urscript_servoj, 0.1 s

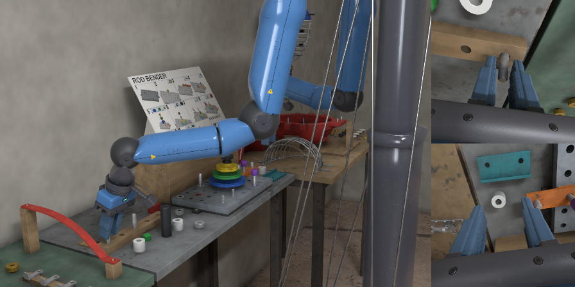R joints 10 -3 106 0 -104 -16, 413 -272 137, 0 0 -100, -11 99 0, 46. L joints 44 4 81 13 -70 -40, 429 483 54, 34 3 -94, -10 99 0, 20. Torso joints 823. Base. Camera -472 1233 546, 58 -78 -23, -80 -59 -2
servoj([0.1664, -0.0440, 1.8489, -0.0014, -1.8082, -0.2725]) # right
rq_move(130) # right
servoj([0.7608, 0.0730, 1.4144, 0.2260, -1.2154, -0.7060]) # left
rq_move(201) # left
set_torso([0.823])
set_base([0.000, 0.000, 0.0000])

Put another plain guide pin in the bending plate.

rq_move(254) # left
set_base([0.000, 0.000, -0.0001])
